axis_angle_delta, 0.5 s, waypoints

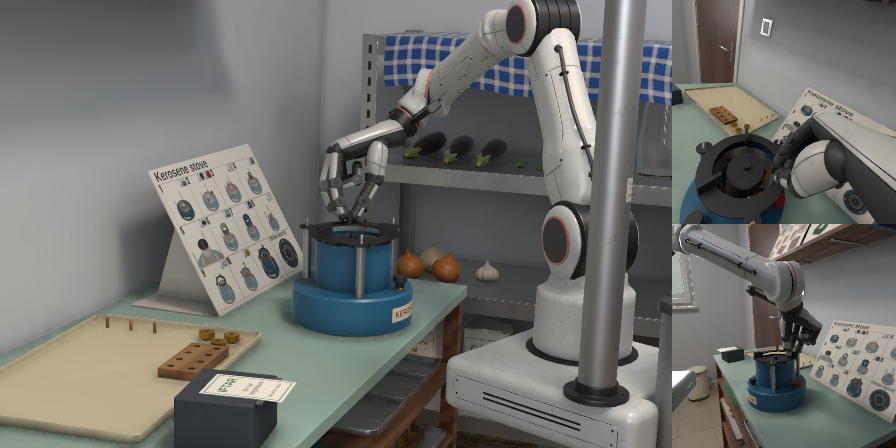R 604 -44 194, -14 31 -94, 66 73 14, 0, tips 20 56 176, 33 78 177, 9 78 177, -15 61 79, -31 60 72. Base. Camera -789 1433 607, 68 -70 -21, -72 -70 2

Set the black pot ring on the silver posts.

position: -0.3 -0.2 0.0; rotation: 0.23 0.97 -0.05 0.2; gripper: 0.1; thumb: 0.4 2.9 -1.2; index: -0.2 -1.3 -0.5; middle: -0.1 -1.2 -0.5; ring: 0.0 0.0 0.0; little: 0.1 0.0 0.0
base: 0.0 0.0 0.0
